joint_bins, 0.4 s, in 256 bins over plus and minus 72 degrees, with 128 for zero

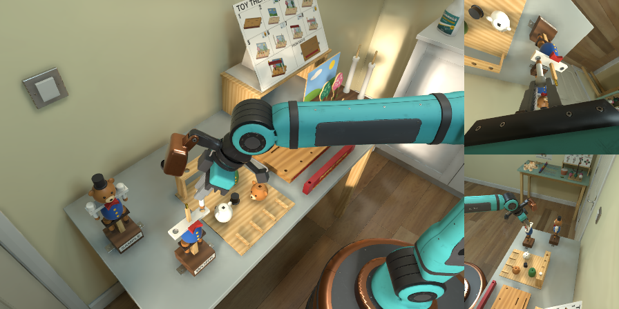R joints -49 -7 103 2 54 -4, 476 484 271, 30 40 -87, -79 61 0, 19. Camera 69 709 875, 54 -42 -73, -62 -79 0

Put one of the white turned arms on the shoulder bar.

128 128 133 128 123 128 0
